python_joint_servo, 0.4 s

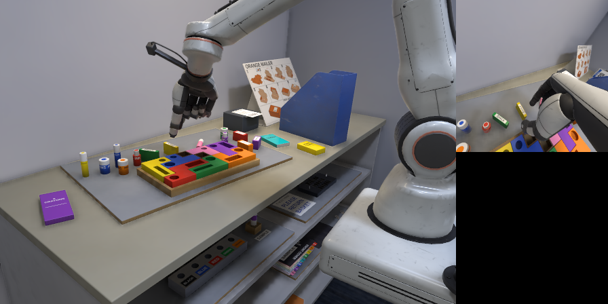R joints -15 11 111 -63 50 101, 671 60 863, 26 15 -95, 50 -87 0, 25, tips 22 34 177, 21 99 178, 9 62 106, -14 57 94, -30 56 85. Torso joints 359. Base. Camera 13 748 1158, 53 -76 -36, -81 -58 3
arm.servo_j([-0.270, 0.196, 1.931, -1.101, 0.881, 1.768])
arm.gripper.move(0.025)
arm.move_thumb(0.022, 0.034, 0.177)
arm.move_index(0.021, 0.099, 0.178)
arm.move_middle(0.009, 0.062, 0.106)
arm.move_ring(-0.014, 0.057, 0.094)
arm.move_little(-0.030, 0.056, 0.085)
torso.move(0.359)
base.move(0.000, 0.000, 0.000)

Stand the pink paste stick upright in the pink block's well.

arm.servo_j([-0.160, 0.150, 2.000, -0.980, 0.584, 1.603])
arm.gripper.move(0.026)
arm.move_ring(-0.015, 0.057, 0.094)
